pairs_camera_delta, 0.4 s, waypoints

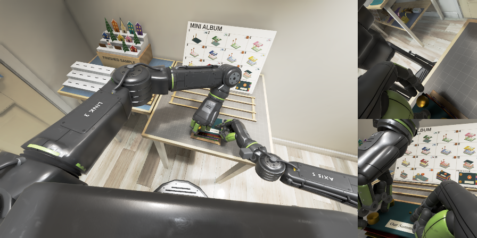R 163 38 555, -61 0 79, 25 -95 19, 0, tips 21 44 80, 17 51 125, 6 44 74, -10 40 66, -22 39 60. L 84 28 550, 1 55 83, 62 -65 43, 31, tips 15 -24 124, 23 -69 125, 6 -70 125, -10 -40 65, -22 -40 59. Base. Head 5 57. Camera 548, 0 -55 -83

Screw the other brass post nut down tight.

R: position x=+0 y=+1 z=+2 rotation rx=-0.3 ry=+0.1 rz=+0.0 thumb thumb_x=+0 thumb_y=+0 thumb_z=+0 index index_x=-1 index_y=+2 index_z=+0 middle middle_x=+0 middle_y=+0 middle_z=+0 ring ring_x=+0 ring_y=+0 ring_z=+0 little little_x=+0 little_y=+0 little_z=+0 | L: position x=+0 y=-7 z=-7 rotation rx=+0.3 ry=-6.4 rz=-9.5 grip=+1 thumb thumb_x=+0 thumb_y=-1 thumb_z=+0 index index_x=+0 index_y=+1 index_z=+0 middle middle_x=+0 middle_y=+0 middle_z=+0 ring ring_x=+0 ring_y=+0 ring_z=+0 little little_x=+0 little_y=+0 little_z=+0 | base forward=+0 left=+0 turn_left=+0.0
